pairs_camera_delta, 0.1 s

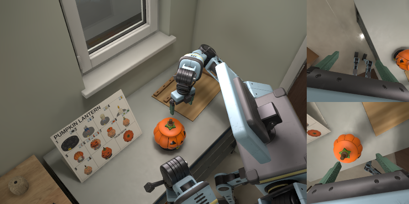R 139 26 1289, 0 65 76, 82 -43 37, 105. L 67 345 957, 1 64 77, -5 -76 64, 110. Base. Camera 1262, -1 -64 -77

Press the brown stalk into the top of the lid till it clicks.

R: position x=+33 y=-19 z=+14 rotation rx=+0.1 ry=+0.1 rz=-0.1 grip=+5 | L: position x=+0 y=+0 z=+0 | base forward=+0 left=+0 turn_left=+0.0
